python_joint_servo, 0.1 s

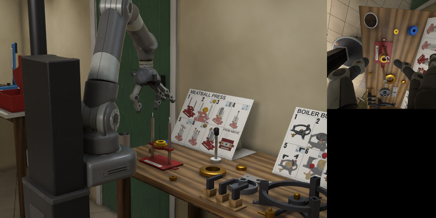R joints -33 20 4 97 -23 72 17, 498 323 254, 3 1 -100, 100 4 3, 69, tips 0 -47 176, 30 124 157, 0 45 178, -30 124 157. Torso joints 718. Base. Camera -641 -1217 654, 61 76 -21, 78 -62 0
arm.servo_j([-0.582, 0.346, 0.074, 1.701, -0.393, 1.252, 0.288])
arm.gripper.move(0.069)
arm.move_thumb(0.000, -0.047, 0.176)
arm.move_index(0.030, 0.124, 0.157)
arm.move_middle(0.000, 0.045, 0.178)
arm.move_ring(-0.030, 0.124, 0.157)
torso.move(0.718)
base.move(0.000, 0.000, 0.000)

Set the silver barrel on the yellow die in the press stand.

arm.servo_j([-0.648, 0.396, 0.093, 1.674, -0.401, 1.231, 0.384])
arm.gripper.move(0.070)
arm.move_thumb(0.000, -0.048, 0.176)
arm.move_middle(0.000, 0.046, 0.178)
arm.move_ring(-0.030, 0.124, 0.158)
